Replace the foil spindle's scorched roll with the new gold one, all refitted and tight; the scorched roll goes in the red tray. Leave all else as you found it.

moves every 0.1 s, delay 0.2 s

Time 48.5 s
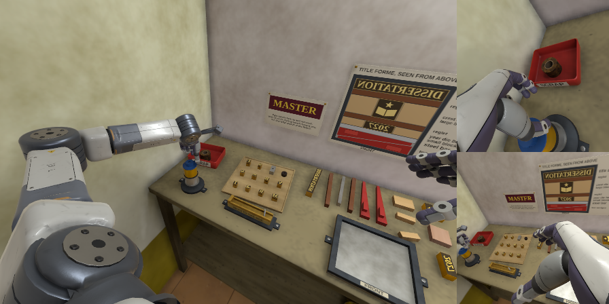C536 R571554302438567541550494586096t515488623i521606624m504606625r487607622l472604602e625575208 L467627414500600500522500403053t523484625i524415625m506416625r490460566l478461559e409564337

L474500494500494500500t490503499
L474500503499494500500t489498499
L476500511499493501500t491494500
L482500518500493501500t494492500
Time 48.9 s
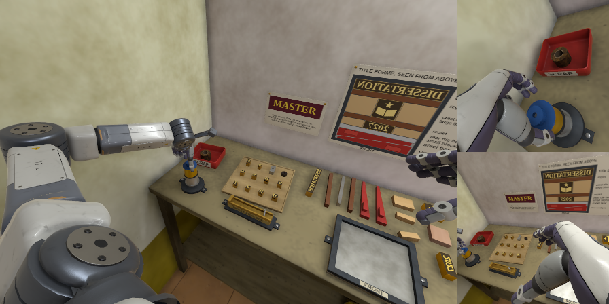C536 R571554302438567541550494586096t515488623i521606624m504606625r487607622l472604602e626576208 L460627409501600500531500405069t520500624i524415625m506416625r490460566l478461559e404559334

L491500523500494500500t499491500
L500501523500494500500t502490501
L509501521500493500500t506490501
L517500515501493500500t509492501
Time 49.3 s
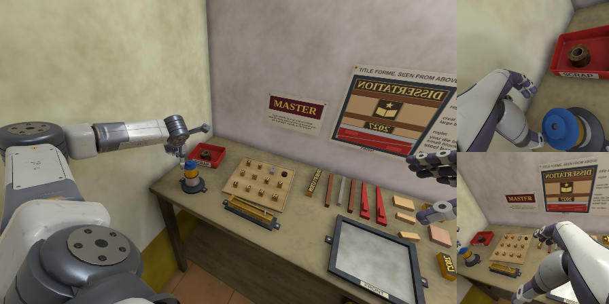C536 R571554302438567541550494586096t515488623i521606624m504606625r487607622l472604602e626576208 L453627415500600500539500408067t507497623i524415625m506416625r490460566l478461559e405560334

L523500508501493500500t512496501
L524500498501493500500t512502501
L522500489500493500500t509506501
L516500481500494500500t506510501
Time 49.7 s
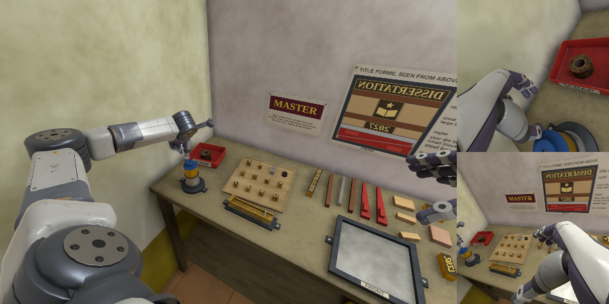C536 R571554302439568541550494586096t515488623i521606624m504606625r487607622l472604602e626576207 L458627420500600500547500412051t511482624i524415625m506416625r490460566l478461559e412566339

L508501477500494500500t501513501
L498501476500494500500t497513500
L490501477499493500500t494511500
L483500481499493500500t492508499
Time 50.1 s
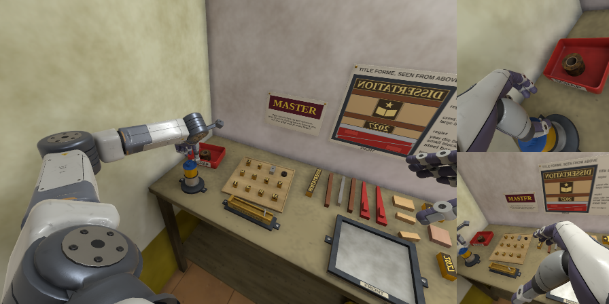C536 R571554302438567541550494586096t515488623i521606624m504606625r487607622l472604602e626576208 L464627415500600501555500416054t524485625i524415625m506416625r490460566l478461559e414568340

L478500487500494500500t490503500
L475500495500494501500t489499500
L474500503500494501500t490494500
L477501511500493500500t493490500
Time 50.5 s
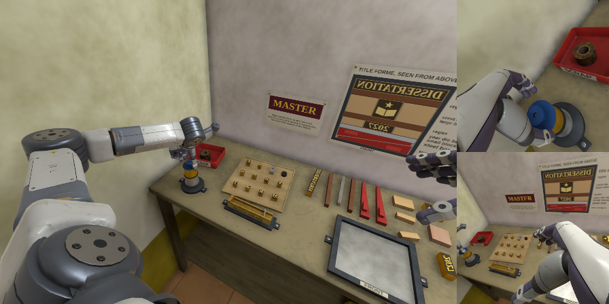C536 R571554302438567541550494586096t515488623i521606624m504606625r487607622l472604602e625576208 L459628408500600500562500422070t521500624i524415625m506416625r490460566l478461559e409564338

L483501518500493500500t499488500
L492501522500493500500t503488500
L502501523500494500500t507489501
L512500519500493500500t510492501e521515514
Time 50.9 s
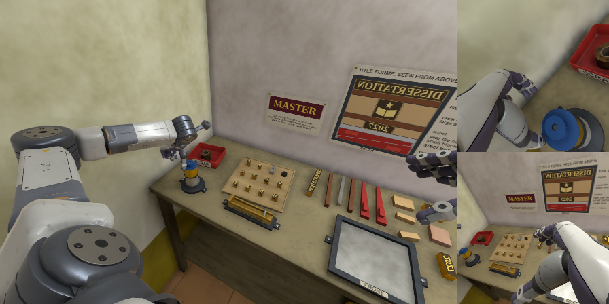C536 R571554302438567541550494586096t515488623i521606624m504606625r487607622l472604602e626576208 L451628411500600500569500428067t506497623i524415625m506416625r490460566l478461559e408563337

L520500514500493500500t511497501e523512515
L523500505500493500500t511502501e521510513
L524500496500494500500t508506501e516510509
L520500487500494500500t505510501
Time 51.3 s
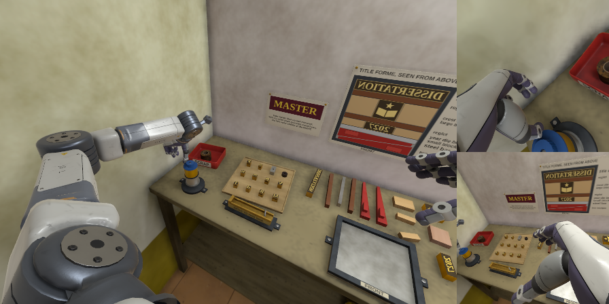C536 R571554302439567541550494586096t515488623i521606624m504606625r487607622l472604602e626576207 L453628418500600500575500434051t512481623i524415625m506416625r490460566l478461559e415568341

L515501480500494500500t501513501
L507501476500493500500t497514501
L499501475500493500500t493513500
L490500477500494501500t492509500
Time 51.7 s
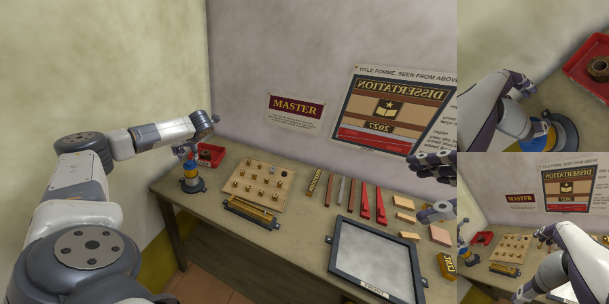C536 R571554302438567541550494586096t515488623i521606624m504606625r487607622l472604602e626575207 L461627414500600500581500441053t524484624i524415625m506416625r490460566l478461559e419570343

L483500481500494501500t490504500
L478500487499494500500t490498500
L475500495499493500500t490494500
L476500504500493500500t493490500
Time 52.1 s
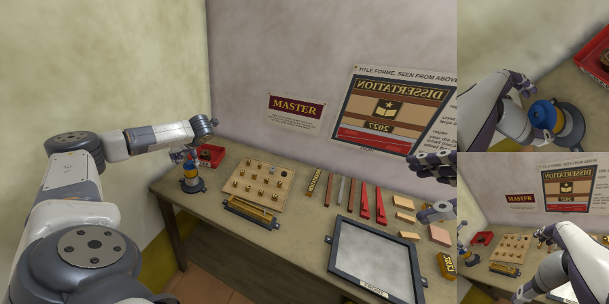C536 R571554302438567541550494586096t515488623i521606624m504606625r487607622l472604602e625575208 L458628406500600501586501449070t520501624i524415625m506416625r490460566l478461559e415569342

L478501512500493500500t498488500
L485501518500494500500t503487501
L494501522500494500500t508488501
L505501522500493500500t512491501
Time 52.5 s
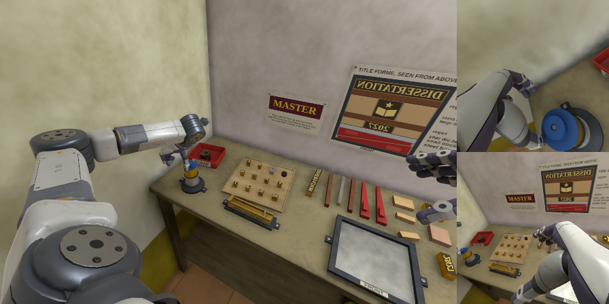C536 R571553302438567541550494586096t515488623i521606624m504606625r487607622l472604602e626576208 L450628406500600500590500457068t505498623i524415625m506416625r490460566l478461559e412566340

L515501520500493500500t514496501
L522502512500493501500t513502501
L524502503501493501500t510507501
L526502497501495500500t507510501
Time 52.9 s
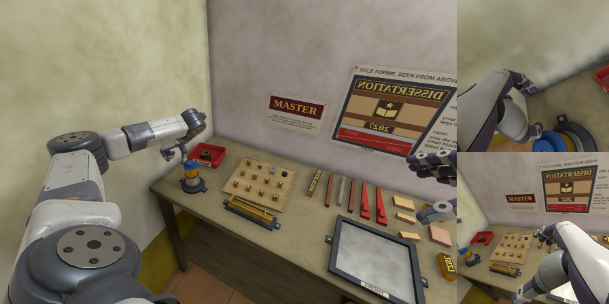C536 R571553302439567541550494586096t515488623i521606624m504606625r487607622l472604602e626576208 L450627414501600499593499465051t511481623i524415625m506416625r490460566l478461559e419570343

L527502495t503514501
L524502488t498515501
L515500476t494507500
L507499474t494501500
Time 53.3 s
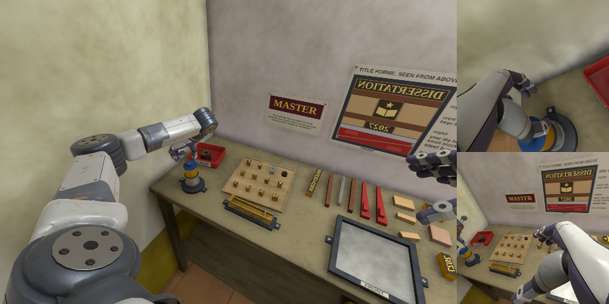C536 R571553302439567541550494586096t515488623i521606624m504606625r487607622l472604602e626575208 L459628414500600500596500471055t522486624i524415625m506416625r490460566l478461559e426574347

L501499484t495498500
L500500495499499500500
hold
hold
